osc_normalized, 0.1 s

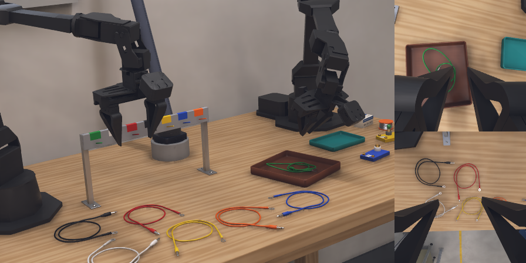R 309 -292 1036, -6 2 -100, 4 100 1, 66. L 319 180 940, -45 3 -89, -1 100 3, 22. Camera 1346 -925 1400, -76 58 -29, 62 79 -6

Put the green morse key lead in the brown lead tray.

[0.000, 0.000, 0.000, 0.000, 0.000, 0.000, -1.00, -0.014, 0.016, 0.070, -0.001, -0.005, 0.004, 0.34]
